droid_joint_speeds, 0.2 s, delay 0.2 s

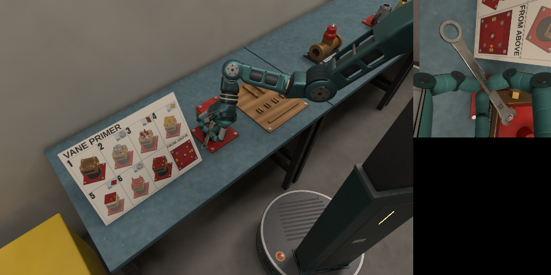R joints -68 27 72 41 -98 58, 185 499 157, 3 39 -92, 99 12 8, 12, tips 0 -12 135, 15 9 137, -11 7 135. Torso joints 832. Base. Camera -452 591 950, 62 -8 -78, -15 -99 -2

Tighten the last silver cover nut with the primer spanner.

[-0.09, 0.02, -0.05, -0.13, 0.47, 0.56, 1.00, 0.000, 0.000, 0.000, 0.000, 0.000, 0.000, 0.000, 0.000, 0.000, 0.000, 0.000, 0.000, 0.00]
